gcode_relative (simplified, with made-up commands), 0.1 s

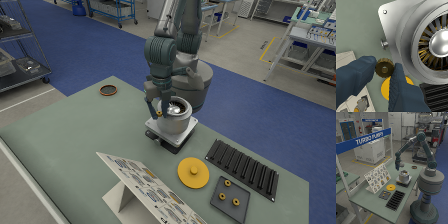R 431 258 215, -5 8 -100, -93 35 8, 24. Base. Camera 740 572 647, -53 -49 -69, -74 66 10

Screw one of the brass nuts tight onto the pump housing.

G91 G1 X0.4 Y-19.2 Z-9.3 A-0.3 B0.8 C1.1 S0.0
